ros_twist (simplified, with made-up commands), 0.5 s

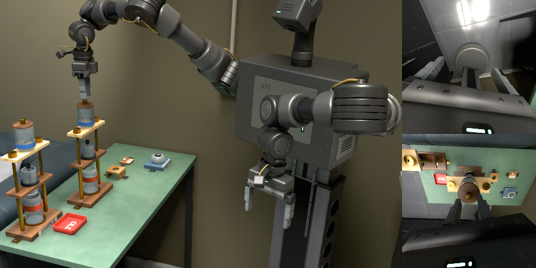R 410 -619 401, 1 0 -100, -76 -65 -1, 36. L 365 129 234, 0 0 -100, 0 -100 0, 110. Base. Camera 1233 664 853, -69 -62 -37, -68 73 3

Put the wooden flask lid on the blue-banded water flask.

right_twist: {linear: {x: -0.066, y: 0.099, z: 0.074}, angular: {x: 0.00, y: 0.00, z: 0.00}}
right_gripper: {position: 0.036}
left_twist: {linear: {x: 0.000, y: 0.000, z: 0.000}, angular: {x: 0.00, y: 0.00, z: 0.00}}
left_gripper: {position: 0.110}
cmd_vel: {linear: {x: 0.000, y: 0.000}, angular: {z: 0.000}}
